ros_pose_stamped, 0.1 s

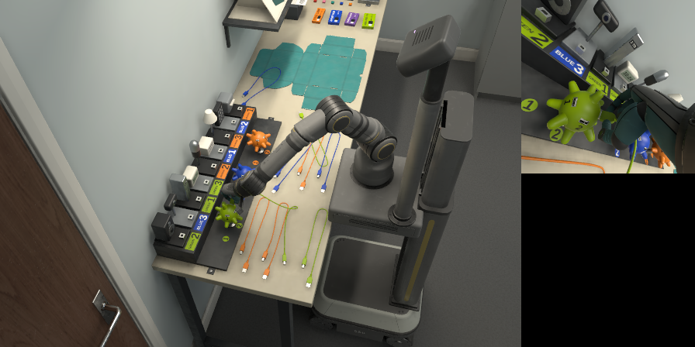R 488 238 96, -2 -10 -99, 94 -35 2, 4, tips 11 28 90, 15 50 92, 5 38 53. Base. Camera 19 1190 1491, 23 -60 -77, -96 -28 -7
pose: {position: {x: 0.4884, y: 0.2376, z: 0.0959}, orientation: {x: 0.820, y: 0.570, z: -0.038, w: 0.038}}
gripper: {position: 0.0036}
thumb: {thumb_x: 0.0112, thumb_y: 0.0278, thumb_z: 0.0895}
index: {index_x: 0.0149, index_y: 0.0503, index_z: 0.0924}
middle: {middle_x: 0.0051, middle_y: 0.0376, middle_z: 0.0529}
base: {forward: 0.0000, left: 0.0000, turn_left: 0.000}

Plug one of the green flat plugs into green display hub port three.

pose: {position: {x: 0.4880, y: 0.2349, z: 0.0971}, orientation: {x: 0.802, y: 0.595, z: -0.039, w: 0.038}}
gripper: {position: 0.0000}
thumb: {thumb_x: 0.0167, thumb_y: 0.0468, thumb_z: 0.0780}
index: {index_x: 0.0194, index_y: 0.0298, index_z: 0.0774}
middle: {middle_x: 0.0051, middle_y: 0.0375, middle_z: 0.0528}
